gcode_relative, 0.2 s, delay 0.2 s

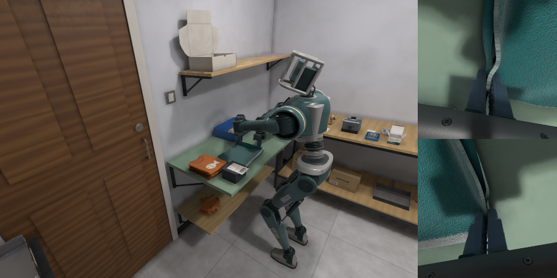R 339 -58 38, 1 1 -100, -2 -100 -1, 4. L 500 -46 35, -1 3 -100, 2 100 3, 6. Base. Camera -310 1228 806, 60 -67 -43, -76 -65 -7

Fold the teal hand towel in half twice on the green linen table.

T1 G91 G1 X-0.6 Y-18.6 Z30.5 A-4.9 B0.2 C0.1 S0.9
T2 G91 G1 X0.2 Y-18.3 Z30.5 A-5.0 B0.2 C0.0 S5.5
